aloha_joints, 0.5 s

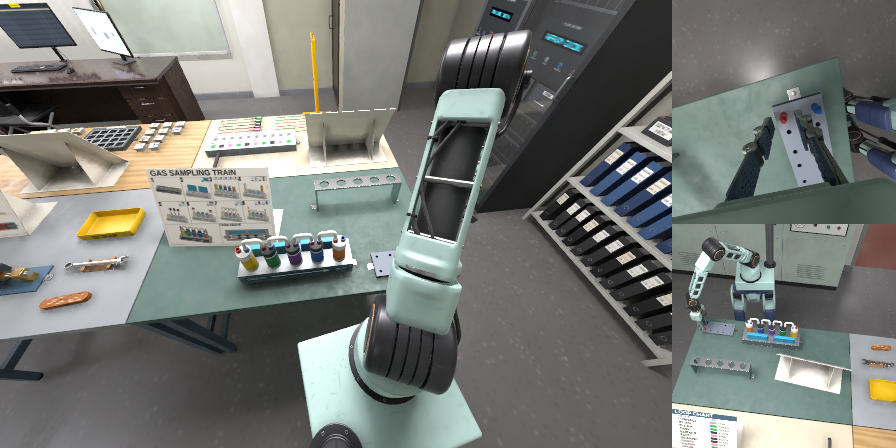R joints 32 43 -19 113 28 29 28, 328 -329 66, 0 0 -100, -99 17 0, 37. Torso joints 444. Base. Head -16 52. Camera -8 114 753, 59 -17 -79, -28 -96 0
[0.552, 0.751, -0.340, 1.976, 0.491, 0.500, 0.497, 0.27, 0.444, 0.000, 0.000, 0.000, -0.280, 0.906]

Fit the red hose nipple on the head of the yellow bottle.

[0.579, 0.801, -0.307, 1.966, 0.515, 0.453, 0.476, 0.27, 0.444, 0.000, 0.000, 0.000, -0.280, 0.905]
